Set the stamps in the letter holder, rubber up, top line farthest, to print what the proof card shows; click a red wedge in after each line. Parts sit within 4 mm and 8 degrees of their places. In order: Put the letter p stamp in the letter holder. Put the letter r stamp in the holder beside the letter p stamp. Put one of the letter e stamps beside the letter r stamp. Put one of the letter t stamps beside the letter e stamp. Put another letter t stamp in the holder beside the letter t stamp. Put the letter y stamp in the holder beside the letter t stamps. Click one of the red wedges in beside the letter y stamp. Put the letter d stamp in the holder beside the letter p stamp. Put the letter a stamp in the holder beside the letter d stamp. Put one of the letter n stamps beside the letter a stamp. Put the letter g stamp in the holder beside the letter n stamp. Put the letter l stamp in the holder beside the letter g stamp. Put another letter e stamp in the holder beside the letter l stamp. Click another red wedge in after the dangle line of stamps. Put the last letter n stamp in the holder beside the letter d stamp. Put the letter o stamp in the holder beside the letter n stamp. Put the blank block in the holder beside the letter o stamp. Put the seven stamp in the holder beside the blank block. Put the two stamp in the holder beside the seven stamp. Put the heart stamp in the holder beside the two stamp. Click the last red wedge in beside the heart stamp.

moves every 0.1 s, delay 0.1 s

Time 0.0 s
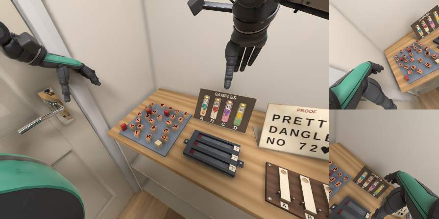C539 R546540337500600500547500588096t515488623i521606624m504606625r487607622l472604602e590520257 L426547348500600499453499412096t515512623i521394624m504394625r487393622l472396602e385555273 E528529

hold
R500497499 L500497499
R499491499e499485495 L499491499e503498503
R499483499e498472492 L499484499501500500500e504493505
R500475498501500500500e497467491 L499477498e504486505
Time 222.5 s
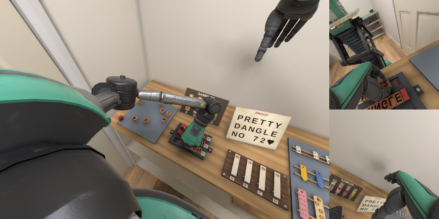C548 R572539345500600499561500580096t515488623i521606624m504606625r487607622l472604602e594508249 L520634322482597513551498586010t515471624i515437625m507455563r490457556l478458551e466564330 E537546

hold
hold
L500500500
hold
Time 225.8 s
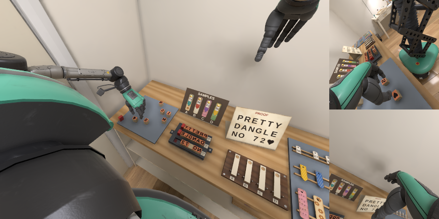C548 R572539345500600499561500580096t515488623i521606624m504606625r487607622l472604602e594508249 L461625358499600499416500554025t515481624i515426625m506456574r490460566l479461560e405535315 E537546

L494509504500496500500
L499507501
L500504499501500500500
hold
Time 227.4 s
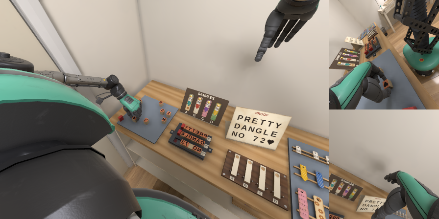C548 R572539345500600499561500580096t515488623i521606624m504606625r487607622l472604602e594508249 L457636361500600500411500546012t515473624i515436626m506456574r490460566l479461560e406538316 E537546

Lt500498499i500503499
Lt501493498i501508497m500500499r500500498l500500499
L500499500t501487497i502512496m500500497r500500497l501500497
L500497500t501486496i502513496r500500497
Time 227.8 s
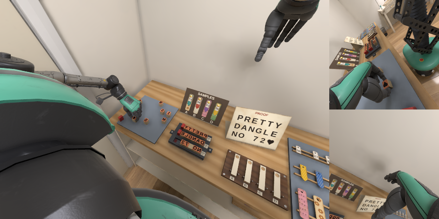C548 R572539345500600499561500580096t515488623i521606624m504606625r487607622l472604602e594508249 L457636361500600500411500546011t515473624i515438625m506456573r490460565l478461559e406538316 E537546

L500493500t501485496i502513496m500500497r500500497l501499497
L500485500m500500497r500500497
L501478500i502514496m500500497r500500497l500500498
L502476499500501500500m500500497r500500497l500500498
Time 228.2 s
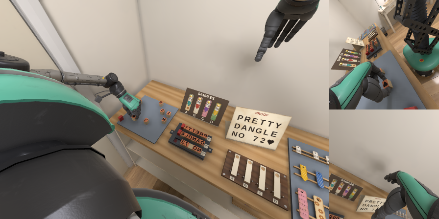C548 R572539345500600499561500580096t515488623i521606624m504606625r487607622l472604602e594508249 L457631360500600500411500546010t515472624i516438625m506456569r490460561l479460555e405537315 E537546

L505478496500504500500
L514486490501512500500m500500497r500499497l500499498
L524493485502520500500
L534498479502529499500m500500497l500499498
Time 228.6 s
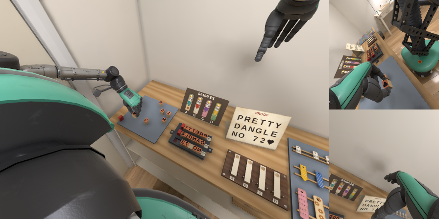C548 R572539345500600499561500580096t515488623i521606624m504606625r487607622l472604602e594508249 L462624357500600502420499560010t515472624i516438625m507456566r490459558l479459552e405534314 E537546

L541499474503535499500m500500497r499499499
L544500471504538500500
L545499471505539500500
L545499471505540500500m500499500r500498499e530516521
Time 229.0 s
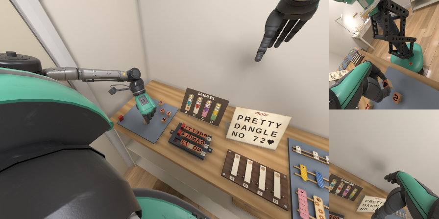C548 R572539345500600499561500580096t515488623i521606624m504606625r487607622l472604602e594508249 L478624347503600506457496590010t515472624i515438625m507456563r490458557l478459551e410539319 E537546

L544500471505539501500
L545500472506539502500
L545501471506538502500
L542504473505534502500
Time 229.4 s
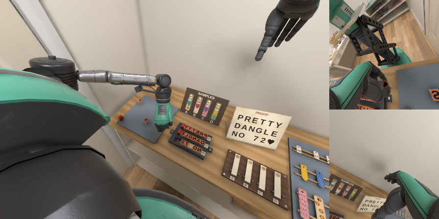C548 R572539344500600499561500580096t515488623i521606624m504606625r487607622l472604602e594508249 L498623335507599511515488598010t515472624i515438625m507455563r490457556l478459551e425546328 E537546

L536508476505528502500
L527511483504519502500
L517512489502510501500
L508510495500504500500
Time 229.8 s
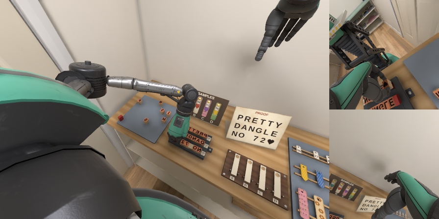C548 R572539344500600499561500580096t515488623i521606624m504606625r487607622l472604602e594508249 L512627326508599515549483585010t515472624i515438625m507455563r490457556l478459551e443553333 E537546

L503507497
L501504499
L500502500
hold
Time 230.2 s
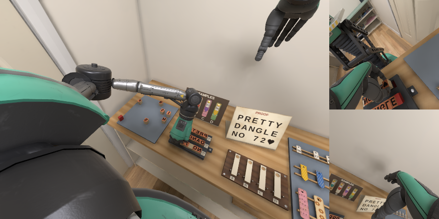C548 R572539344500600499561500580096t515488623i521606624m504606625r487607622l472604602e594508249 L513630325509599514551483584010t515472624i515438625m507455563r490457556l478459551e446555333 E537546

hold
hold
L500501500
L501503500500499499500
L502504500499499499500
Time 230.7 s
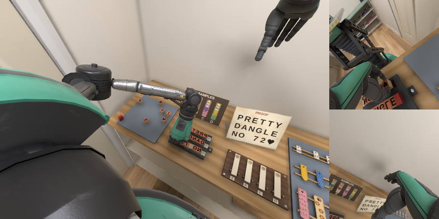C548 R572539344500600499561500580096t515488623i521606624m504606625r487607622l472604602e594508249 L514631325509599514550483585010t515472624i515438625m507455563r490457556l478459551e446555333 E537546

L501505500499499499500
L501505499
L501505498
L501504498499500501500
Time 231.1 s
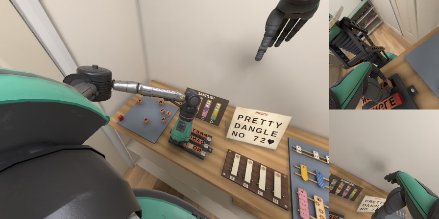C548 R572539344500600499561500580096t515488623i521606624m504606625r487607622l472604602e594508249 L514633324510599514549483585010t515472624i515438625m507455563r490457556l478459551e447556332 E537546

L500503498498500501500
L502503499495500503500
L503504501493500504500t502486496
L503504502492500505500
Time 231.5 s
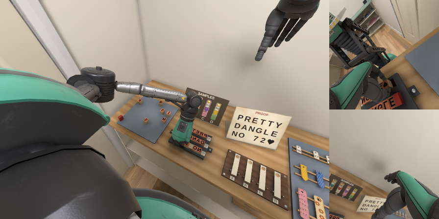C548 R572539344500600499561500580096t515488623i521606624m504606625r487607622l472604602e594508249 L515634324507599509550489586010t515472624i516438625m507455563r490457556l478459551e449557332 E537546

L503504502492500505500
L502503501494500503500
L501502500
hold
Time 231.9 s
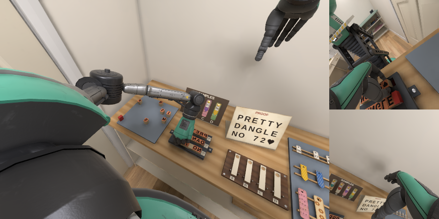C548 R572539345500600499561500580096t515488623i521606624m504606625r487607622l472604602e594508249 L515635325502600499550500587010t516472624i516438625m507455563r490457556l478459551e454559332 E537546

hold
L500501500t501488497i501511496
L500500500t501495499i501505499
Lt500501500i500499500
Lt500501500i500499500
Lt500502500i500498500
L500499499t500502500i500498500
L499498499t500504500i500495500
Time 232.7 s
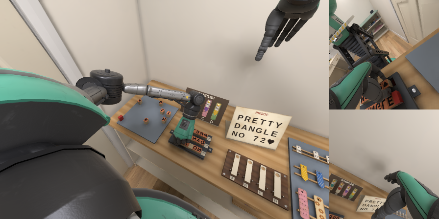C548 R572539344500600499561500580096t515488623i521606624m504606625r487607622l472604602e594508249 L516635325502600499550500587014t516474624i515437625m507455563r490457556l478459551e454559332 E537546

L499497499t500508500i500490500m500499503r500500503l501502503
L499495499m500502507r500502506l500502505
L500493499t499505500m500502507r500504505
L500486500t499504500m500501507r500502505l500500502
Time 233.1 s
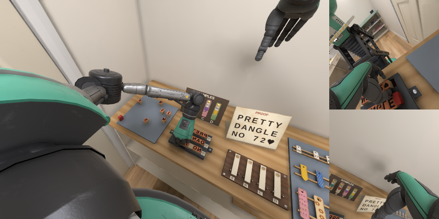C548 R572539344500600499561500580096t515488623i521606624m504606625r487607622l472604602e594508249 L515634324502600499550500587024t516480624i516427626m507455566r490458559l479460554e453559332 E537546

L499480500r500501504l501500502
L498477499500499500500t500499500m500500503r500499503
L494479499500496500500r500500502l500500502
L485487499499488499500t500498500l500500502
